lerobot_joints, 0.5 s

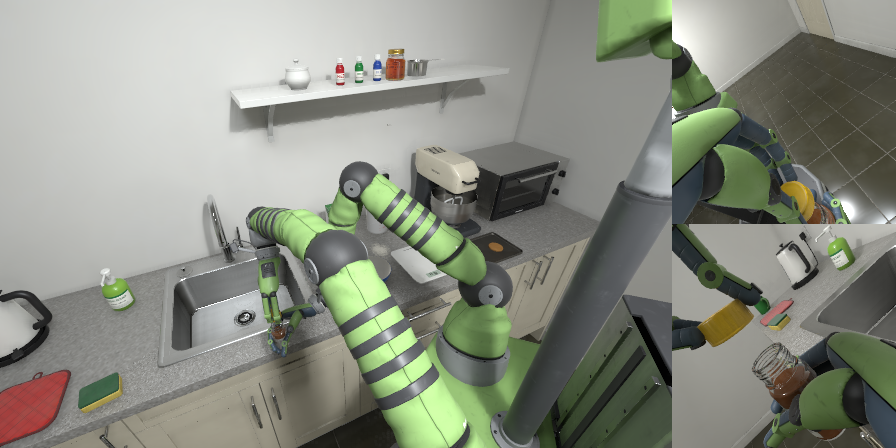R joints -9 52 -21 124 -60 -66 79, 554 -32 82, -8 93 -37, 100 8 -2, 11, tips 14 30 148, 22 60 142, 6 54 142. L joints -46 64 -21 61 -9 104 162, 578 -63 205, 0 0 -100, 61 -79 0, 33, tips 16 -19 147, 24 -67 144, 6 -67 144. Torso joints 582. Camera 169 400 851, 34 -77 -54, -93 -38 -5
{"right_j1.pos": -9.2, "right_j2.pos": 51.6, "right_j3.pos": -20.8, "right_j4.pos": 124.4, "right_j5.pos": -60.4, "right_j6.pos": -66.5, "right_j7.pos": 79.5, "right_grip.pos": 10, "right_thumb_x.pos": 14.5, "right_thumb_y.pos": 30.5, "right_thumb_z.pos": 148.0, "right_index_x.pos": 22.2, "right_index_y.pos": 60.4, "right_index_z.pos": 141.8, "right_middle_x.pos": 5.5, "right_middle_y.pos": 53.5, "right_middle_z.pos": 142.1, "left_j1.pos": -46.3, "left_j2.pos": 63.6, "left_j3.pos": -21.4, "left_j4.pos": 60.9, "left_j5.pos": -9.1, "left_j6.pos": 104.1, "left_j7.pos": 161.7, "left_grip.pos": 28, "left_thumb_x.pos": 15.8, "left_thumb_y.pos": -18.9, "left_thumb_z.pos": 147.4, "left_index_x.pos": 24.1, "left_index_y.pos": -66.9, "left_index_z.pos": 144.0, "left_middle_x.pos": 6.0, "left_middle_y.pos": -66.8, "left_middle_z.pos": 143.7, "t1.pos": 581.8}

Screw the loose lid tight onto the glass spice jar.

{"right_j1.pos": -9.3, "right_j2.pos": 51.7, "right_j3.pos": -20.8, "right_j4.pos": 124.4, "right_j5.pos": -60.5, "right_j6.pos": -66.3, "right_j7.pos": 79.4, "right_grip.pos": 0, "right_thumb_x.pos": 18.7, "right_thumb_y.pos": 61.3, "right_thumb_z.pos": 142.1, "right_index_x.pos": 20.6, "right_index_y.pos": 44.9, "right_index_z.pos": 137.7, "right_middle_x.pos": 5.5, "right_middle_y.pos": 45.5, "right_middle_z.pos": 140.1, "left_j1.pos": -46.4, "left_j2.pos": 62.8, "left_j3.pos": -21.3, "left_j4.pos": 64.1, "left_j5.pos": -8.7, "left_j6.pos": 99.6, "left_j7.pos": 162.3, "left_grip.pos": 15, "left_thumb_x.pos": 20.1, "left_thumb_y.pos": -56.8, "left_thumb_z.pos": 144.3, "left_index_x.pos": 20.5, "left_index_y.pos": -42.8, "left_index_z.pos": 135.5, "left_middle_x.pos": 5.9, "left_middle_y.pos": -52.9, "left_middle_z.pos": 137.7, "t1.pos": 581.8}
